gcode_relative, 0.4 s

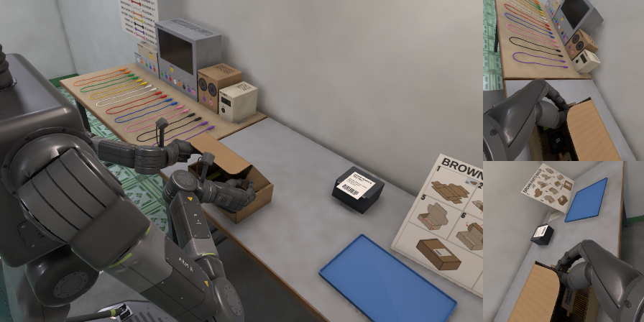R 467 -109 931, 89 32 -32, 23 -93 -28, 0, tips 14 37 124, 25 48 124, 7 52 125, -10 43 56, -22 41 51. L 468 111 931, 88 -34 -33, -25 -93 27, 0, tips 14 -38 124, 17 -51 124, 6 -53 125, -11 -43 56, -22 -42 51. Base. Camera -44 -578 1555, 56 55 -61, 73 -68 6

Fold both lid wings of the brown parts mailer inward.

T1 G91 G1 X-9.2 Y-0.1 Z-16.0 A-0.1 B-8.1 C0.1 S0.0
T1 M100 (thumb) 1.1 0.8 -0.8
T2 G91 G1 X-8.6 Y0.5 Z-15.6 A0.4 B-8.2 C-0.2 S0.0
T2 M100 (thumb) -1.1 -0.3 -0.1
